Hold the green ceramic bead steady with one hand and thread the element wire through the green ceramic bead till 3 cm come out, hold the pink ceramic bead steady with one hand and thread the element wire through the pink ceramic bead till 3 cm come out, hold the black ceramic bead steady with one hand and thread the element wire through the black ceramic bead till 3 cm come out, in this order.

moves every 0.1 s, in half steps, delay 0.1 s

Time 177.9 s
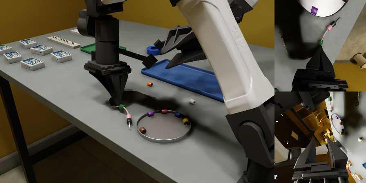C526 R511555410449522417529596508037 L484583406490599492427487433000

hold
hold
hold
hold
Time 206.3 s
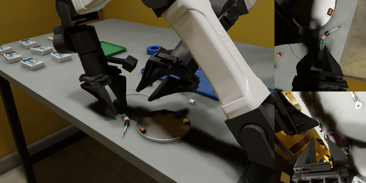C526 R498568397434563460562576517038 L485582397522597499421518442029

R535474533 L492430502525500525500
R525482521 L494434500523500523500
R512488512 L496452500517500517500
L498468500510500512500
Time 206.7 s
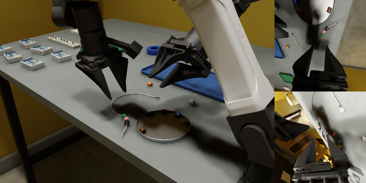C526 R505564403434563460562576517038 L484570398509599512419515444038

hold
L498490498
L498494498502500502500
hold
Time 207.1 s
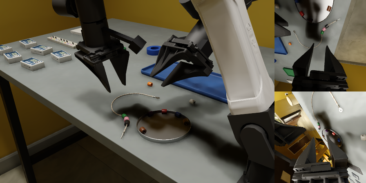C526 R506564403434563460562576517038 L483567398505599516418513444038

hold
hold
hold
hold
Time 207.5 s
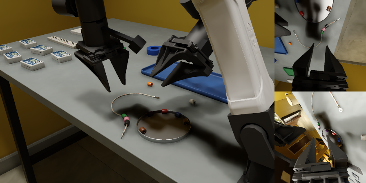C526 R506564403434563460562576517038 L483567398505599516418513444038

hold
hold
hold
hold
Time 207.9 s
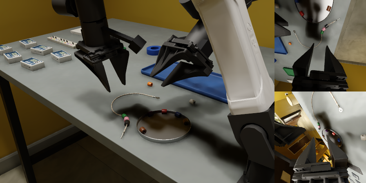C526 R506564403434563460562576517038 L483567398505599516418513444038

hold
hold
hold
hold
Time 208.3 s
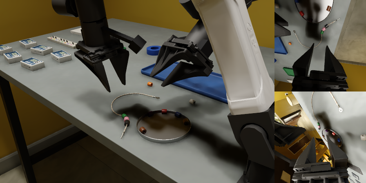C526 R506564403434563460562576517038 L483567398505599516418513444038

done
